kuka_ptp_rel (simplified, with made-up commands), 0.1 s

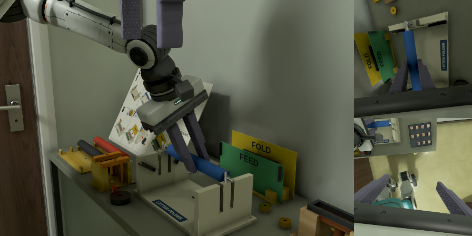R joints 160 57 -116 110 -44 110 -102, 299 -280 1117, 0 0 -100, -42 -91 0, 128. L joints 108 -16 -118 64 97 -59 158, 555 -145 847, 41 -8 -91, -89 19 -42, 25. Torso joints 264. Base. Camera -12 -613 1140, 71 65 -27, 68 -74 0

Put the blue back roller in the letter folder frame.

R: PTP_REL {A1 0.07, A2 -0.23, A3 0.08, A4 -0.41, A5 0.14, A6 0.22, A7 -0.09}
L: PTP_REL {A1 -1.61, A2 0.10, A3 0.29, A4 -0.11, A5 -1.90, A6 0.03, A7 0.61}
L: GRIP(14.5)
SET_torso({t1 -2.1})
